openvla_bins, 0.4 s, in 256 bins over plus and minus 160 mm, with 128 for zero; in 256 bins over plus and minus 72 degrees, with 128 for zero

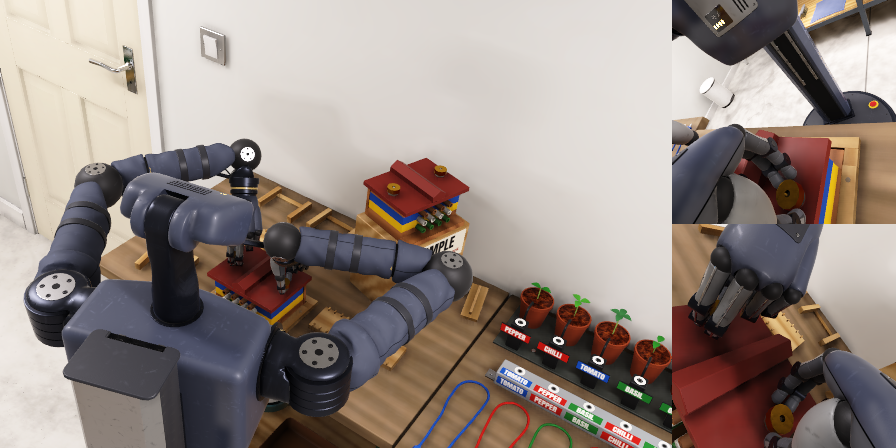R -114 124 1546, -7 79 60, 13 -59 79, 26, tips 13 26 124, 23 68 125, 6 67 125, -10 41 57, -22 41 52. L -222 68 1604, -7 79 61, -7 -61 79, 27, tips 15 -25 124, 24 -68 125, 7 -67 125, -10 -42 56, -22 -41 51. Base. Camera 1153, 7 -79 -61

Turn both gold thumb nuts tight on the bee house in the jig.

128 128 128 133 69 83 78 129 127 128 128 128 128 128 130 128 128 127 132 128 127 131 128 128 129 134 69 83 81 128 128 128 128 127 128 128 127 128 128 129 132 128 129 131 128 128 128
